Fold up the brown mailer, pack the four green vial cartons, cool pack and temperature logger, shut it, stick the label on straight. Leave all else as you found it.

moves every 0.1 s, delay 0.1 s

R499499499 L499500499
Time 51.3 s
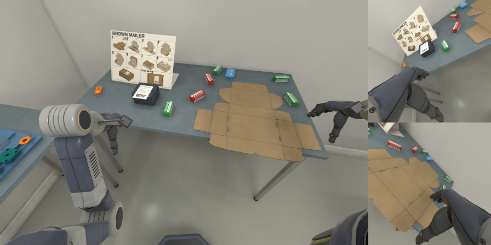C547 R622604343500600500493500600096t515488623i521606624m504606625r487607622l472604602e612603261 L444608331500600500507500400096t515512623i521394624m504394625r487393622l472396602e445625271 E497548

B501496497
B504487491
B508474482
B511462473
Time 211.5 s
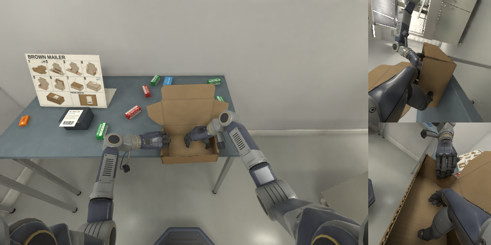C549 R516666353499600501401499512077t515499624i521592625m505590624r488592622l472594607e569621282 L475660353529575559405527512014t511461620i521431626m504433625r487435622l473433609e443631255 E500550

L504503503481498507500t500500499i499500500m500499500r500499500
L506502504473497511500t500501500i500498500m500498500r500498500l500498500
L507502505470496513500t500502500i500497500m500497500r500497500l500497500
L507501505470495514500t501502500i500496500m500496500r500496500l500495500
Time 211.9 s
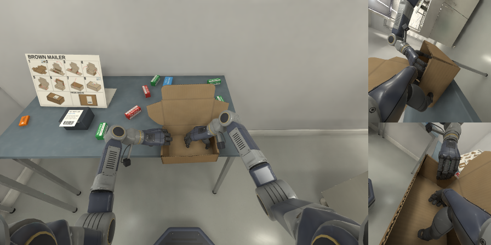C549 R516666353499600501401499512077t515499624i521592625m505590624r488592622l472594607e569621282 L475660353520589541402520504018t510465620i520431626m504432624r487435621l473432609e440629263 E500550

L507501504471495514500t502506502i500496500m500495501r500494500l500493500
L506505503477496513500t504509503m500495501r500493500
L504511502488497513500t506511504m500496501r500494500
L502512501497499511500t504504502i501502499m500499500r500499500l499505500
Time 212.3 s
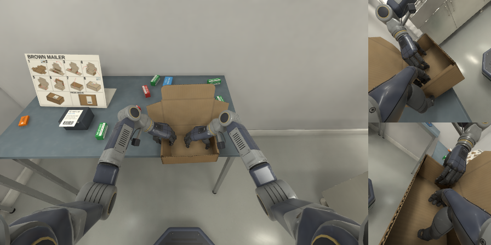C549 R516666353499600501401499512077t515499624i521591625m505590624r488592622l472594607e569621281 L477662353500600503400500493033t511473622i520425626m504426625r487428621l473425609e439621280 E500550

Lt502488498i500509498m500504499
L499502500500500501500t502472492i500516496m500509498r501503500l500504500
Lt503467487i499519495m500510497r501505499
Lt503472489m500507498
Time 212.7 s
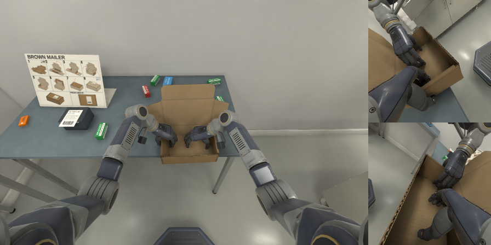C549 R516666353499600501401499512077t515499624i521592625m505590624r488592622l472594607e569621281 L477665353490599499401490492026t515470623i521430625m504428624r487427621l472430609e440620282 E500550

Lt503473489i500517495m500507498r500504499l500501500
Lt503474490i500517496m500507499r500503500l500502500
Lt504473489m500507499l500503500
Li499515496m500506499r500502500l500504500
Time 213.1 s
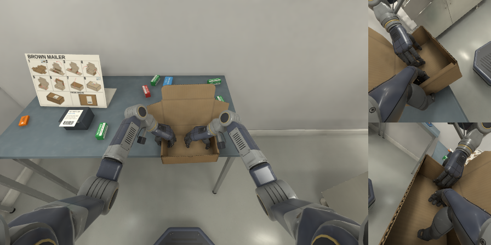C549 R517666353499600501401499512077t515499624i521591625m505590624r488592622l472594607e569621281 L476665353490599499401490492017t515466622i521435624m504433623r488432620l473431609e440620281 E500550

Lt503472488i499515495m500506498r500502500l500504500
Lm500505499r500502500
Lm500503499r500502500
L506499501i500511496r500502500
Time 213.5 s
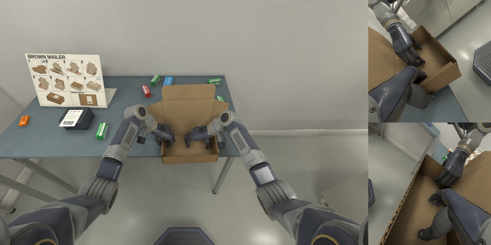C549 R517666353499600501401499512077t515498624i521591625m505589624r488592622l472594607e569621281 L476665353490599499401490492009t515463622i520440624m504439623r488435621l473435609e440620282 E500550

Lr500502500
L506499500500500497500t504472487i500512496m500504499r500502500l500501500
L504499500501500492500r500502500l500503500
L502498500501501489500r500502500
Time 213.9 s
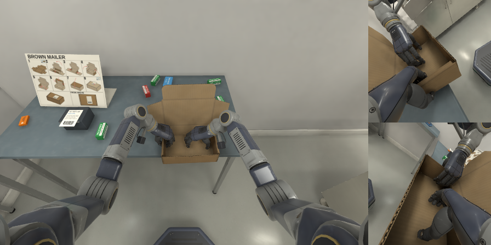C549 R517666353499600501401499512077t515498624i521591625m505589624r488592622l472594607e569621281 L476665353492600499401492491006t515462622i521442624m504440623r488437621l473436609e439620281 E500550

L502498499500501488500r500502500
L501498499500500486500t503475488r500502500
L500498499501500483500m501503499r500502500
L500498499501501486500m501504498
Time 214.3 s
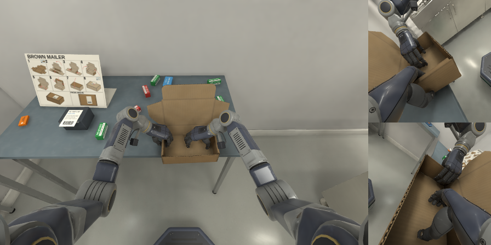C550 R517666353499600501401499512077t515498624i521591625m505589624r488592622l472594607e569621281 L475665353511599501401511491004t515460622i521442624m504440623r488439621l473438609e438621278 E500550

L502498500501501493500i500512495r500503499l500502499
hold
L503498500500499498500
Ll500501500
hold
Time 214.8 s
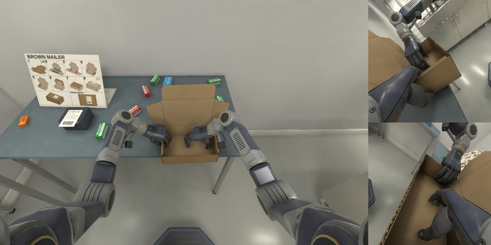C550 R516666353499600501401499512077t515498624i521591625m505589624r488592622l472594607e569621281 L475665353519598501402519493004t515460622i522442624m505440623r488440621l473438609e438621278 E500550

hold
R501503497 L504500501500499505500t504478490i499510496l501502500
R501492497 L506501502499499513500t503480491i499509496m500503498
R501485498 L506502501499499516500t503482493
R502480499t500499500i500501500m500501500 L504502500500500515500t502485493l499501500
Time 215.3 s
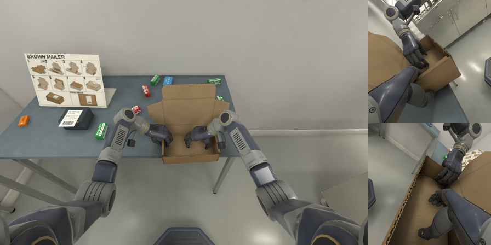C550 R516664351499600500401499512074t515502624i521591625m504591625r488592622l472594607e569620280 L475665353506600500400506492004t516459621i521440624m505440623r488440621l473439609e439620279 E500550

R501481498t500499500 L502503502500501510500t501485494r500501500
R500482499 L501503506500502505500t501485494i499509497m500503499
R500483499 L500503508500502503500t501484494i499511497m500504500l500501500
R501483499 L500503508500502502500
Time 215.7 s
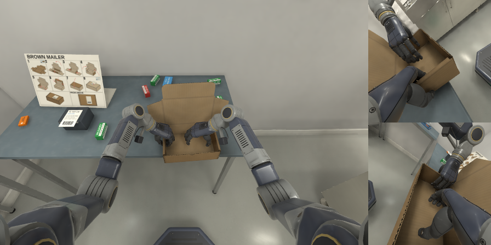C550 R517657351499600500401499512075t515502624i521592625m504592625r488592622l472594607e569620281 L475665354494600500400494494004t516460622i521440624m505440622r488440621l473440609e439619282 E500550

R501483499 L500504505500501502500
R500483499 L500505501t501483493m500505498r500502499
R499482497
R499483496500503501500
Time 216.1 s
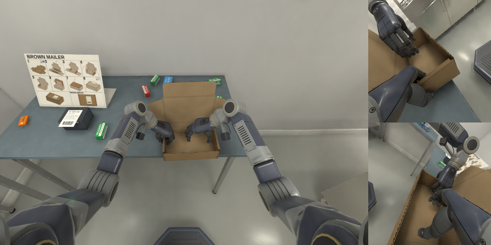C550 R517649351499600500401499512075t515502624i521592625m504592625r488592622l472594607e570619283 L476665357492600500400492496004t516460622i521441624m505441623r488441621l473440609e439617285 E500550

R499484496501511503500
R498485494503520506500
R497485492504524507500
R496486490503524507500 L499505499
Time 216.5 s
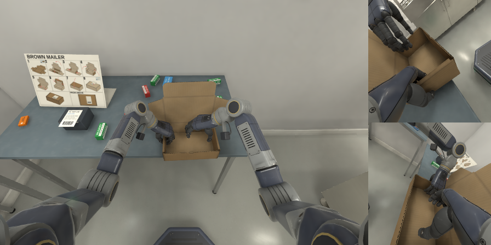C550 R516642349495600503404494528075t515502624i521592625m504592625r488592622l472594607e570622278 L476665357492600500400492496004t516460622i521441624m505441623r488441620l473440609e439617285 E500550

R496487489503524507500
R495488489503524507500
R494489488503524507500
R493490487504524507500
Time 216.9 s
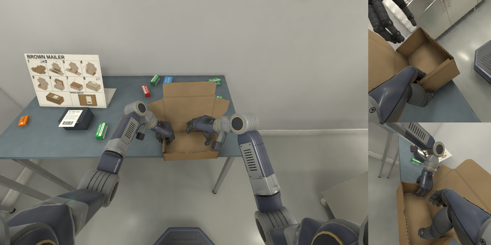C550 R514635345485598512425481564075t515502624i521592625m504592625r488592622l472594607e564630259 L476665357492600500400492496004t516460622i521441624m505441623r488441620l473440609e439617285 E500550

R493490486504524507500
R493490486503524507500
R493490487503524507500
R493491488503522506500
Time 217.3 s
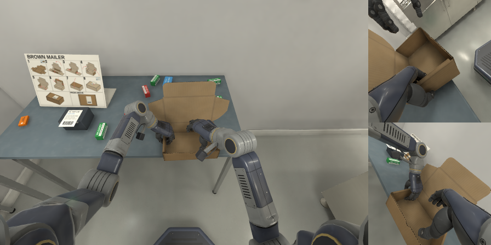C550 R512631340482596522452471583075t515502624i521592625m504592625r488592622l472594607e559632248 L476665357492600500400492496004t516460622i521441624m505441623r488441620l473440609e439617285 E500550

R495494492502514504500
hold
R500500500
hold
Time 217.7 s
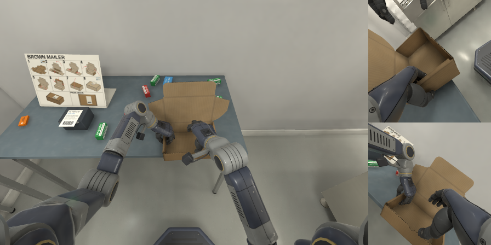C550 R510628337481594529473466590075t515502624i521592625m504592625r488592622l472594607e557632241 L476665357492600500400492496004t516460622i521441624m505441623r488441620l473440609e439617286 E500550

hold
hold
Rt505503501i500503500m500501500
Rt529518500i501512498m500511501r500504500 Lt500484494m500506498r500501500
Rt552544488i503532488m500530497r498519497l498505498
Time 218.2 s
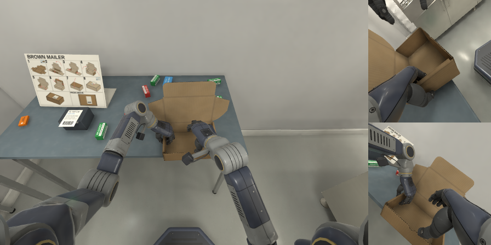C550 R510629337481594529472467590075t519504625i521594625m504593625r488592622l472594607e557632241 L476665357492600500400492496004t516460622i521441624m505441623r488441620l473440609e439617285 E500550

Rt550567469i505541478m500543489r497530492l494513493
Rt519576455i504535476m500545478r496543479l490523483
Rt490560461i502518485m501526484r497532480l490523481
Rt480534478i501508492m501512490r498518486l493516485
